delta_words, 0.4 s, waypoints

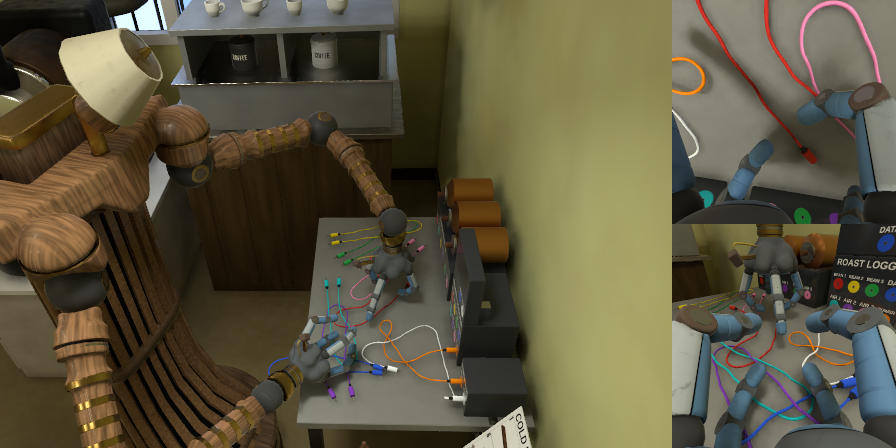R -39 1232 993, 68 6 74, 49 71 -51, 76, tips 0 -48 179, 47 0 179, 0 47 179, -47 0 178. L 119 1291 1212, 0 100 0, -85 0 53, 45, tips 0 32 163, 145 0 157, 0 -32 163, -146 0 158. Base. Camera 1328, -3 64 77, 100 5 0

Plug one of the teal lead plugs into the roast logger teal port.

R right 0 open 1t500500500i500500500m500500500r500500500 L up 35 away 1 close 1t500500500i500500500m500500500r500500500 B500500500
